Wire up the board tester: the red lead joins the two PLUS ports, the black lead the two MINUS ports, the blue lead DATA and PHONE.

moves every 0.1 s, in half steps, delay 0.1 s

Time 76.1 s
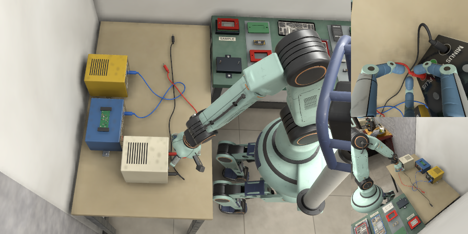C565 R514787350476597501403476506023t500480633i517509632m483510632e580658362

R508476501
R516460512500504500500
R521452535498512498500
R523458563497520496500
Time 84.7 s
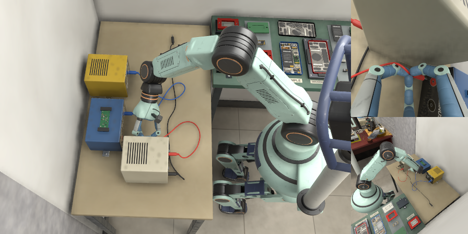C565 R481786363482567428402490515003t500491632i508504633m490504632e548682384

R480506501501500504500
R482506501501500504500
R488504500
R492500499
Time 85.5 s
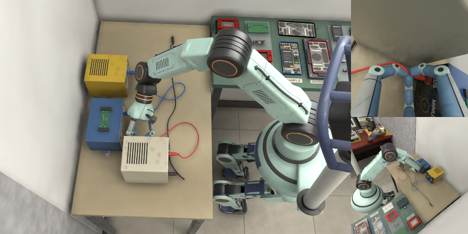C565 R475787363480566427402487515003t500491632i508504633m490504632e545685385

R492500499
R492500499t500503498
hold
R494502501
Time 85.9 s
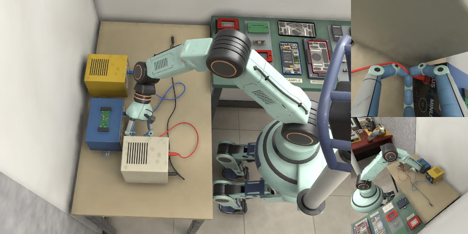C565 R474787363480566427402487515003t500490632i508503632m490503632e544686385

hold
R496500501
hold
hold
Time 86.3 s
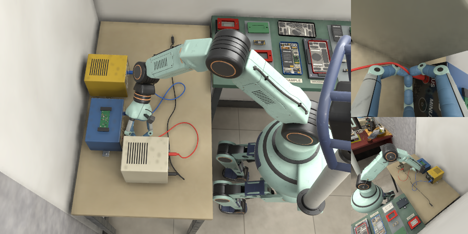C565 R474787363480566427402487515003t500490632i508503633m490503632e544686385

R492500499
R484500500
R480500501
R476498501
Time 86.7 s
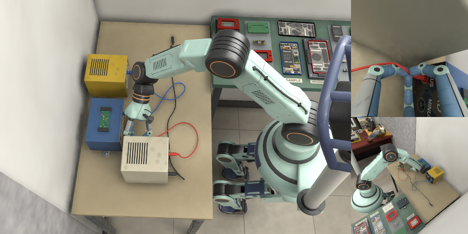C565 R473787363480566427402487515003t500490632i508503633m490502632e543686385

R474500502
R476502501
Ri494500496m506502497
R482502501t500507498i493501496m507503497
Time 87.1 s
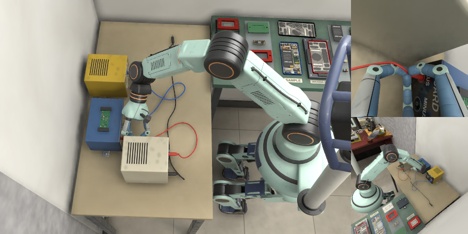C565 R471787363480566427402487515004t500487632i508500632m490499631e542688385

R492502501t500508497i492501495
R504504499i492500495m508502496
R510504501t500509496i491499494m509501495
R512502500t500505499i494500497m505502498
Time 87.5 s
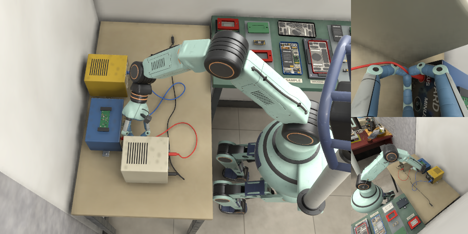C565 R471787363480566427402487515003t500489632i508502632m491501632e543687385

hold
R506500499m505499497
hold
hold
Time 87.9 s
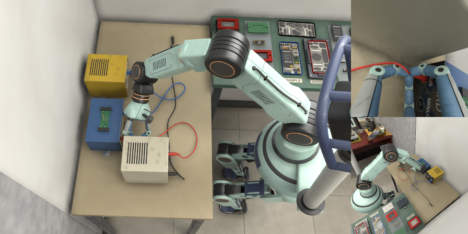C565 R473787363480566427402487515003t500492632i508505633m491504632e544686385

R500500500
R498500500t500499499i497498498m502500498
Rt500493500i504502499m496503500
R498502500t500489500i508505500m493506500
Rt500490500i509506500m492506501
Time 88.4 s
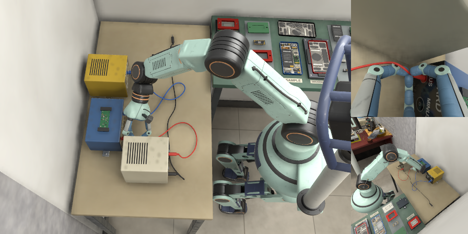C565 R473787363480566427402487515007t500488632i510505632m489505632e543686385

hold
Rt500498500i503502500m497502500
R502494502
R508478511
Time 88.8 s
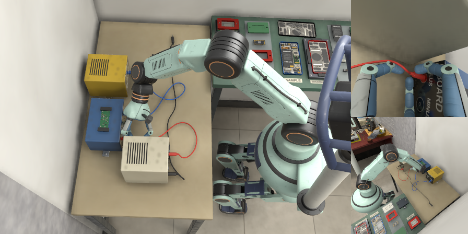C565 R472787363480566427402487515024t500480632i517510632m483510633e543687385

R513460522502502502500
R520448529508506503500
R525446533517510504500
R525458535523518505500
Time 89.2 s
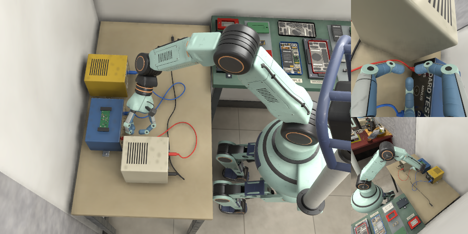C565 R476778369477568431403485518024t500480632i517510632m482510632e549681385

R524470543529526504500
R526482555533534503500
R527490565537542505500
R529498573539546503500
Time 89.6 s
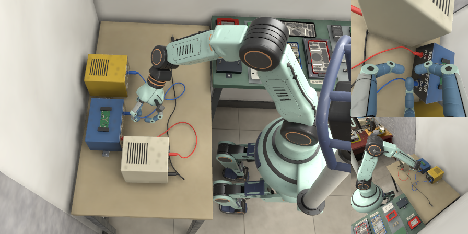C565 R481773380462580454409476534024t500480632i517510632m482510632e563668380

R532502582536550501500
R534506598533554501500
R536506608527556502500
R538506612518556501500
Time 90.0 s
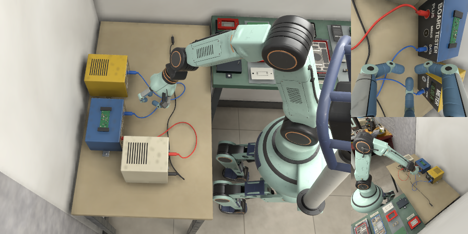C565 R488774400451587493428464559024t500480632i517510632m482510632e574661375

R541508617512556500500
R539510620510552501500
R540510622510550503500
R540510622510546501500
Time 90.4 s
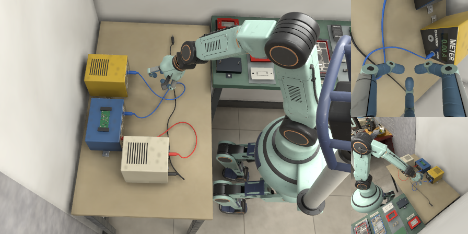C565 R497775426452586520456457579024t500480632i517510632m482510632e577660377

R540510622504542499500
R538510622493536495500
R537510620480534489500
R534510612469530478500
